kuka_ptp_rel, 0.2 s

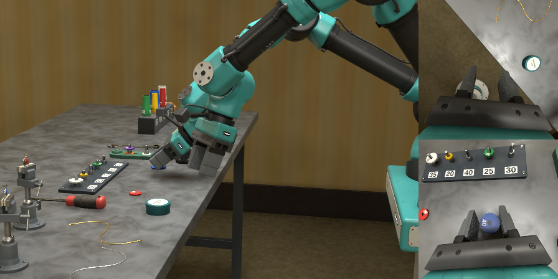R joints -12 58 82 60 -17 107, 797 -70 44, 76 12 -64, 16 -99 0, 41. L joints 11 27 104 127 -36 65, 591 350 149, 28 22 -93, 61 -79 0, 44. Camera 330 1778 550, 17 -96 -23, -98 -17 1

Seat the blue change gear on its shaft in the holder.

R: PTP_REL {A1 0.73, A2 0.24, A3 -5.36, A4 16.35, A5 1.78, A6 -17.23}
R: GRIP(34.5)
